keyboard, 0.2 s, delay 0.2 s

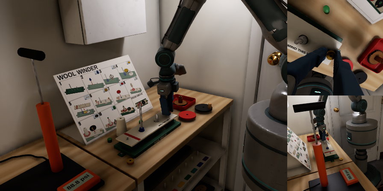R 88 454 955, 5 99 11, 43 -13 89, 24. Base. Camera 517, -2 37 93, 100 6 0

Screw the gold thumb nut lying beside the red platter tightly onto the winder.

> d3 s2 e18 x15
